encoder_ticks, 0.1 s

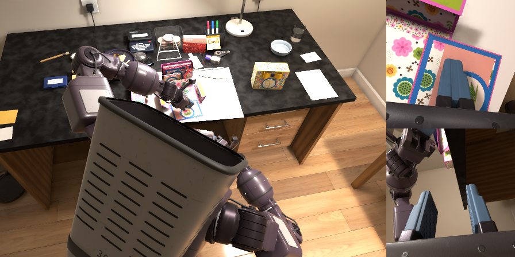R joints 68 38 -43 116 -98 19 48, 614 96 753, 17 99 0, 0 0 -100, 40. L joints -29 126 53 118 -123 25 49, 729 256 774, 53 -35 -77, -54 -84 1, 0. Torso joints 26. Camera -81 -234 1843, 52 30 -80, 54 -84 4
2824,2484,1560,3362,937,2264,2596,40,1715,3482,2656,3386,649,2329,2610,0,26

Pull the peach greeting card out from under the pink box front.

2825,2484,1560,3363,936,2264,2597,40,1713,3483,2656,3387,648,2328,2612,0,26
